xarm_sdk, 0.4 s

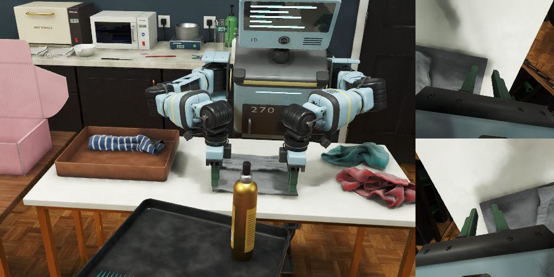R 613 -199 843, 1 0 -100, -100 0 -1, 31. L 617 28 842, 0 0 -100, 100 0 0, 31. Base. Camera 1670 -118 1477, -90 -9 -43, -10 99 1
right.set_servo_cartesian([613.5, -199.0, 842.9, -179.6, 0.2, -90.0])
right.set_gripper_position(238)
left.set_servo_cartesian([617.2, 28.1, 842.4, 180.0, -0.2, 90.2])
left.set_gripper_position(241)
base.move(0.0, 0.0, 0.0)

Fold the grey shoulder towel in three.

right.set_servo_cartesian([620.0, -195.5, 835.6, -179.5, 0.3, -90.1])
left.set_servo_cartesian([623.1, 23.6, 835.5, 179.9, -0.2, 90.2])
